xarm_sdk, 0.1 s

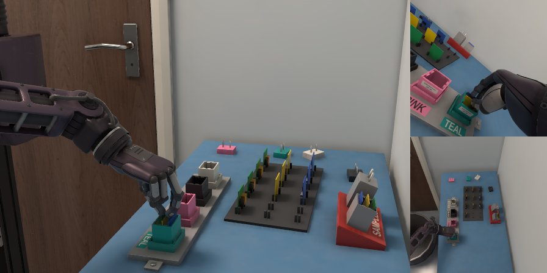R 512 -208 71, 22 2 -97, 97 -4 22, 3, tips 13 32 103, 20 46 106, 5 47 104, -8 36 47, -18 35 43. Base. Camera 772 -839 400, -28 91 -29, 96 29 -2
arm.set_servo_cartesian([512.0, -208.4, 70.8, 167.3, -1.8, 88.2])
arm.set_gripper_position(27)
arm.move_thumb(12.6, 31.5, 103.4)
arm.move_index(20.3, 46.0, 105.5)
arm.move_middle(5.0, 47.4, 104.4)
arm.move_ring(-8.2, 35.6, 46.9)
arm.move_little(-18.4, 35.2, 42.6)
base.move(0.0, 0.0, 0.0)

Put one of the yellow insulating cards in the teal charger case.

arm.set_servo_cartesian([512.9, -207.1, 80.9, 167.3, -1.8, 88.2])
arm.set_gripper_position(64)
arm.move_thumb(12.6, 29.3, 103.9)
arm.move_index(20.3, 50.5, 105.5)
arm.move_middle(5.0, 49.7, 105.0)
arm.move_ring(-8.2, 35.1, 49.9)
arm.move_little(-17.9, 33.7, 44.6)
base.move(0.1, 0.0, 0.0)
